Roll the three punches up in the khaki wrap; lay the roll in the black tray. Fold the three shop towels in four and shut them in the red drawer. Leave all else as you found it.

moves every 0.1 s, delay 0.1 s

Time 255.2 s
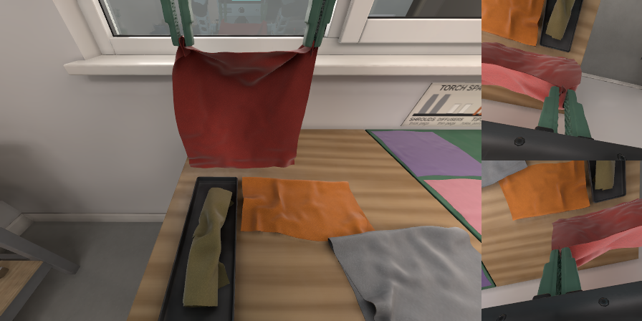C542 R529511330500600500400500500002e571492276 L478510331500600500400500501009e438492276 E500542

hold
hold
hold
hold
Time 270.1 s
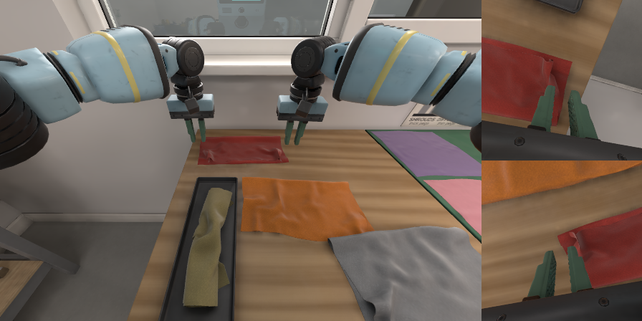C542 R538576350500600500400500507005e584522288 L470575354500600500400500491007e426522290 E500542

R497519515500506500495 L501517508500493500493
R497518514501504500500 L501517507500495500500
R497518512501503500500 L500517505500497500500
R497516509 L501516504500498500500
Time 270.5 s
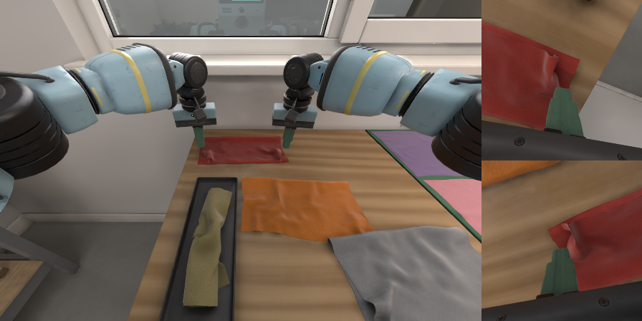C542 R536585356500600500401500514000e578528291 L470583357500600500401500483000e429527291 E500542

R498516507 L502516503
R498514505 L503514502
R498512503 L502512502
R498508502 L502509501
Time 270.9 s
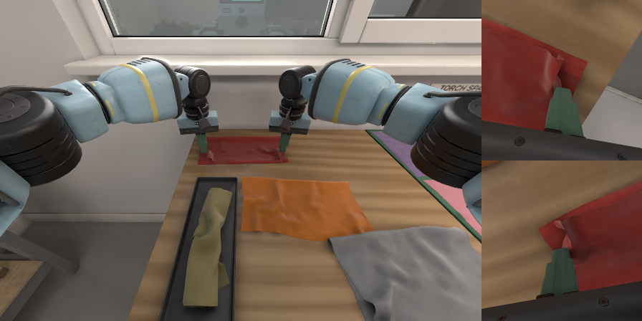C542 R535590358500600500401500514000e575531292 L471589358500600500402500483000e431531292 E500542

R498507501 L502506500
R499505500 L501505500
R500503500 L501504500
R500501500
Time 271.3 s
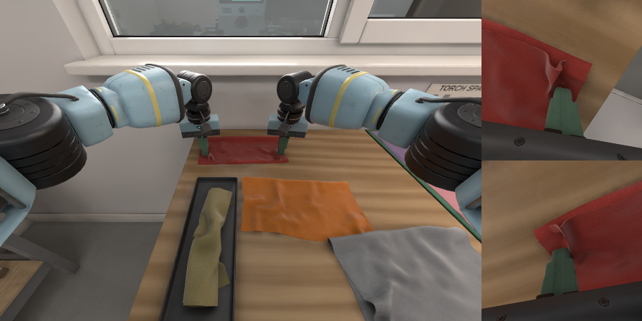C542 R535592358500600500401500514000e575533292 L472591358500600500401500483000e431532292 E500542

hold
hold
hold
R500501500 L499501500500504500500
R501501500500499500500 L497501499500507500500
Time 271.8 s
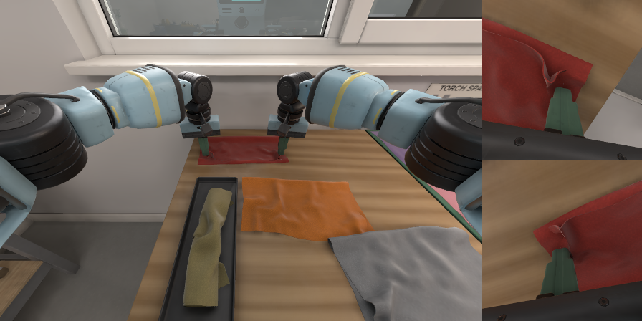C542 R535592358500600500401500514000e575533292 L472591358500600500401500485000e431532292 E500542

R502501500500496500500e500498501 L497500499500508500500
R503501500500494500500e501497500 L497500500500508500500e497496499
R503501499500492500500 L497501500500509500500
R503501499500492500500 L496500499500509500500
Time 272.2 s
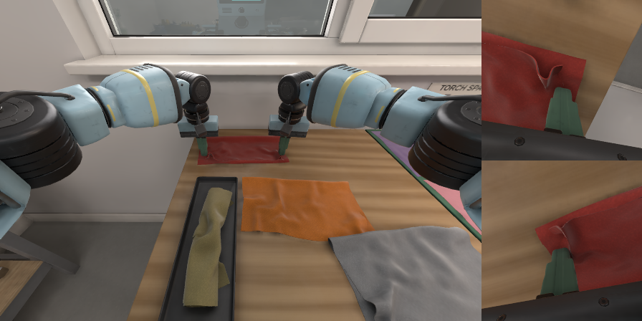C542 R536592358500600500400500504000e576532292 L470591358500600500400500500000e430531292 E500542

R503501500500492500500 L496500499500508500500
R503501500500492499500 L497501500500508501500
R504501499500492499500 L498501500500509500500
R504501499500491500500 L498500499500509500500
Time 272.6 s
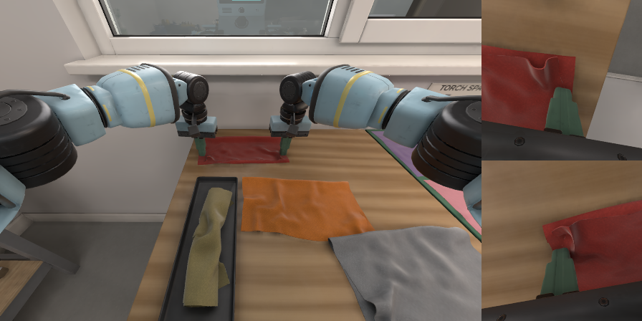C542 R537592358500600500400500494000e577532292 L469591357500600500401500511000e428531292 E500542

R503501499500491500500 L496501499500508500500
R502501499500492500500 L497501499499507500500
L498501500499505500500
hold
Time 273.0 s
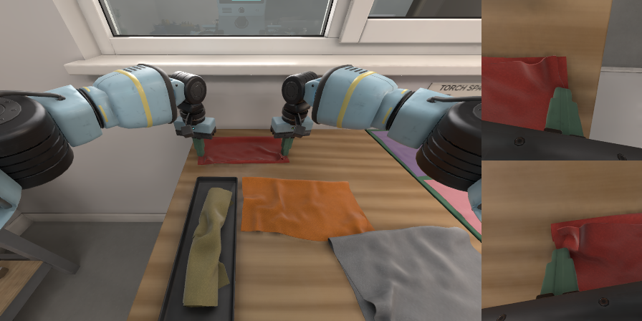C542 R538592358500600500401500483000e578532292 L468591357500600500402500521000e427531292 E500542

hold
R501495500 L500494500
R501487499500499500510 L499487500500499500510
R500481495500497500506 L499484501501498500507
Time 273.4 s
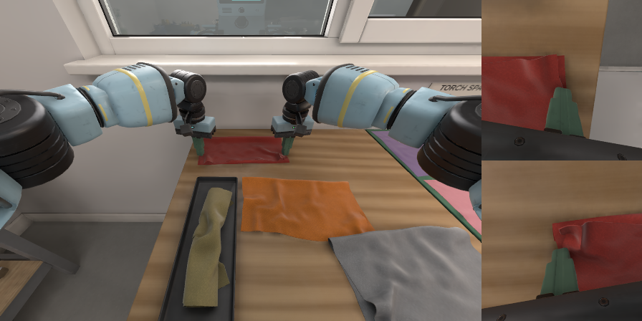C542 R538589357500600500402500482007e579531291 L468587357500600500402500521004e427530291 E500542

R500478488500495500510 L499485502501498500515
R500475479500492500500e519480493 L498486504500496500500
R500474471499489500510 L496486506499494500517
R500473465499486500500 L495487507500493500500
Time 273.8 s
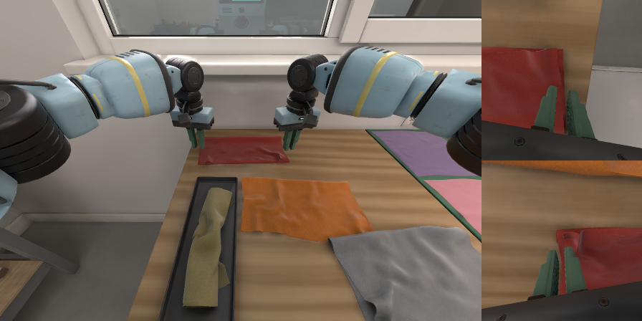C542 R538579349500600500404500471018e586524288 L467582359500600500401500515027e429528291 E500542

R501473462500484500508 L495488507500493500512
R501474462500484500500e524483486 L495489507500493500500
R500478464499486500504e519485487 L496490507500493500507
R500482470499488500500 L496493506500494501500
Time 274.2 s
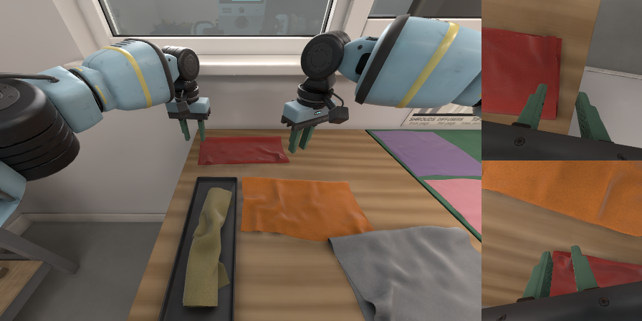C542 R539568333500600501413500450030e597517282 L464577362500600500400500504046e433527291 E500542

R500486478499491500500 L497495504500496501500
R500492488499495500500 L499497502500498500500
hold
hold
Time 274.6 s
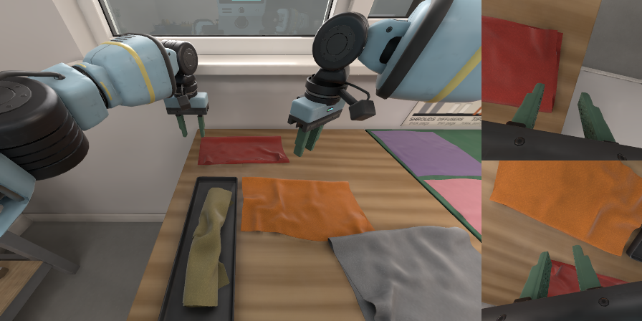C542 R539564327500600500418500443030e600515280 L464575363500600500400500500046e435527292 E500542

hold
hold
B500497500
B500491500
B501484500
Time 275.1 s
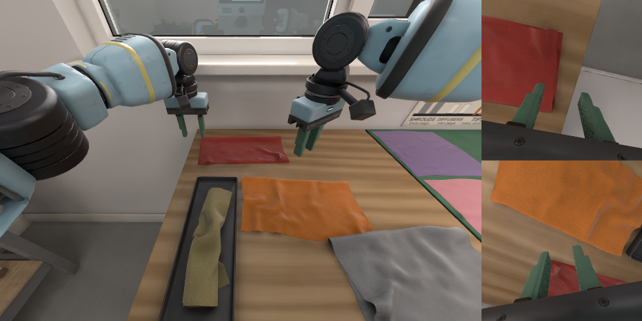C542 R539564327500600500418500443030e601515280 L464575363500600500400500500046e436527292 E500542

B501478500
L501500500 B501474500
B501470500
B501467500
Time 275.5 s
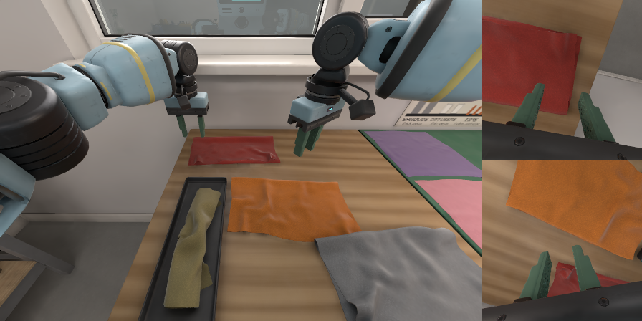C542 R539564327500600500418500443030e602515280 L464575363500600500400500500046e437527292 E500542

B502466500
B502466500
B501466500
B501468500
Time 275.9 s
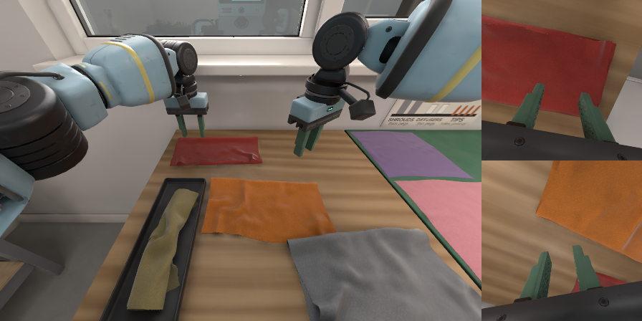C542 R539564327500600500418500443030e602515280 L464575363500600500400500500046e437527291 E500542

B501472500
B501477500
B501483500
B501488500
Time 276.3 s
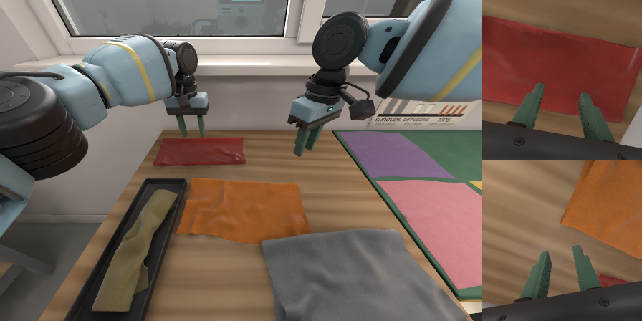C542 R539564327500600500418500443030e600515280 L464575363500600500400500500046e435527291 E500542

B500494500
hold
hold
hold
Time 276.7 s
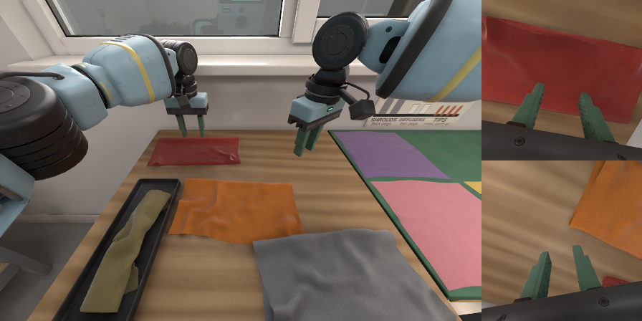C542 R539564327500600500418500443030e600515280 L464575363500600500400500500046e435527292 E500542

hold
L501509499500499500500
L501518498
L500525498500498500500
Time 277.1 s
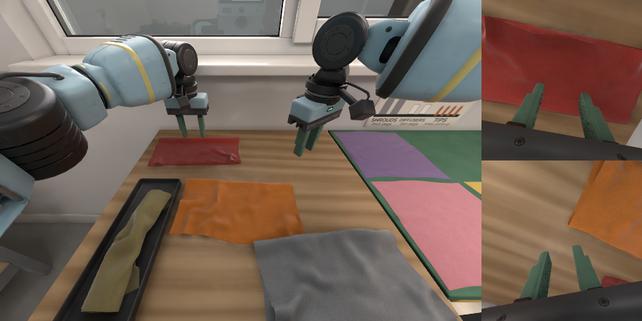C542 R539564327500600500418500443030e600515280 L464578362500600500400500499046e433528292 E500542

L501526499
L501524499500499500500
L501518499500499500500
L501511499
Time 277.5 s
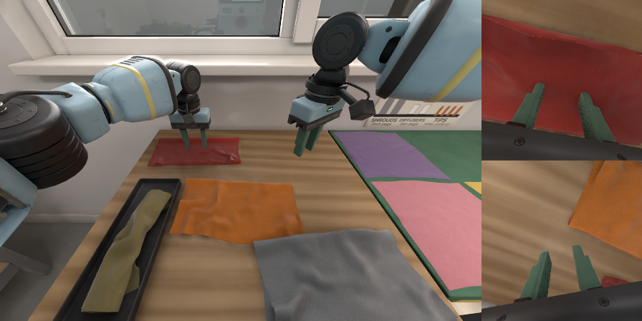C542 R539564327500600500418500443030e600515280 L464588362500600500400500497046e431533292 E500542

L500506500
L500504500
L500503500
hold
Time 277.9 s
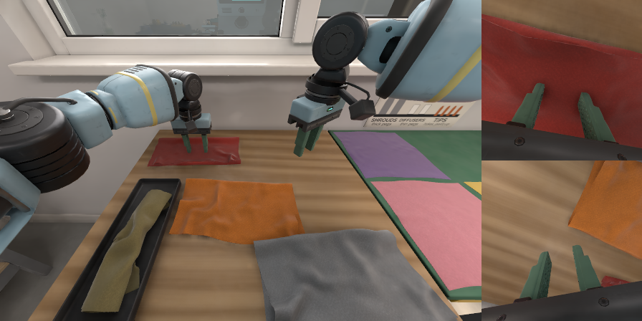C542 R539564327500600500418500443030e600515280 L464591362500600500400500497046e431534292 E500542

hold
L500502500500500500490
L500502500500500500490
L499502500500500501505
L499502500500500501504
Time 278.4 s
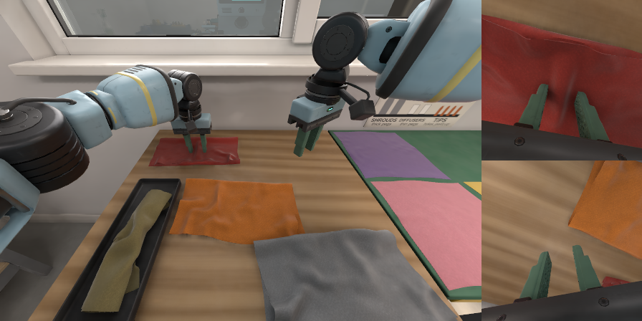C542 R539564327500600500418500443030e600515280 L464591362501600500400501497037e430534292 E500542

hold
hold
L499502500500500500492
hold
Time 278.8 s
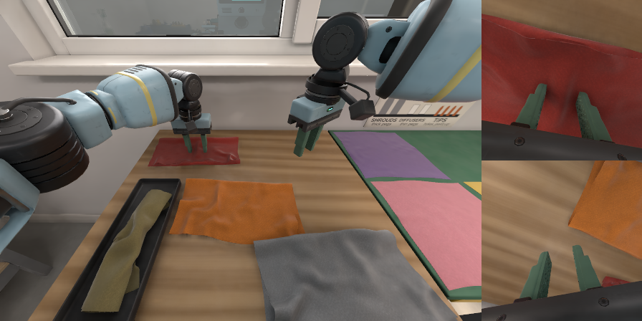C542 R539564327500600500418500443030e600515280 L464591362500600500400500497034e430534292 E500542

hold
L500502500499500501503
L500502500499500501496
hold
